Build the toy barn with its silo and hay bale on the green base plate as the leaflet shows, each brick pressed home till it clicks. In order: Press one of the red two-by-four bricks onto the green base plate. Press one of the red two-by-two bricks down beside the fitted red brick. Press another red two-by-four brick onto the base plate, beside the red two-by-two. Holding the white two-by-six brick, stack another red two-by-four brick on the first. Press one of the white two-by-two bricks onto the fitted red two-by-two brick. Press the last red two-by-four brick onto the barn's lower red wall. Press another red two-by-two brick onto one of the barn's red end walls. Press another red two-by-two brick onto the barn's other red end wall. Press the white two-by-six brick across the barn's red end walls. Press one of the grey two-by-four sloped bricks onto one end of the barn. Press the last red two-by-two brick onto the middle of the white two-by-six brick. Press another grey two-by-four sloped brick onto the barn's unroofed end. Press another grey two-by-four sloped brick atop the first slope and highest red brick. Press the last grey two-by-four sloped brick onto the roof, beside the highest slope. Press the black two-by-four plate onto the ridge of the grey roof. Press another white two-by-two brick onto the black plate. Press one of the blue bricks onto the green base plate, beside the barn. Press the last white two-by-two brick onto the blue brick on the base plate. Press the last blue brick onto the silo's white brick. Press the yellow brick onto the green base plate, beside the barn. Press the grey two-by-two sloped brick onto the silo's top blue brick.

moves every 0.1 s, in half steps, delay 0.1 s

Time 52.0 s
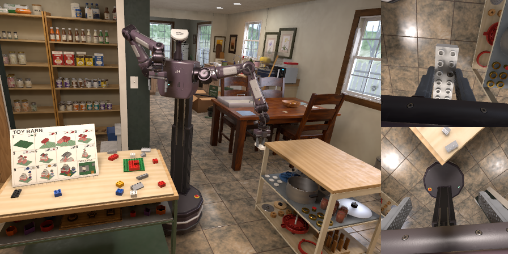C520 R449591674500600500404500528110e387501721 L636683682500600500595500532031e599548708

B499457564
B498461558
B498466552
B498471544
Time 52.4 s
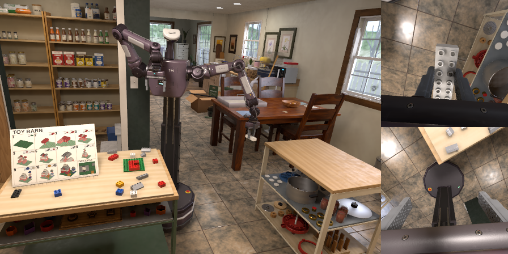C520 R445591675500600500400500509110e376501710 L627683719500600500586500550031e587548735

B499476536
B499482528
B499488519
B499494509
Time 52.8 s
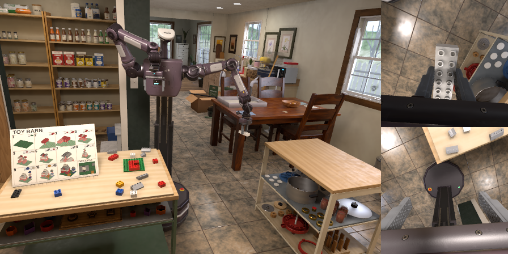C520 R444591675500600500400500499110e372501704 L620683737500600500581500559031e579548748

hold
hold
hold
hold
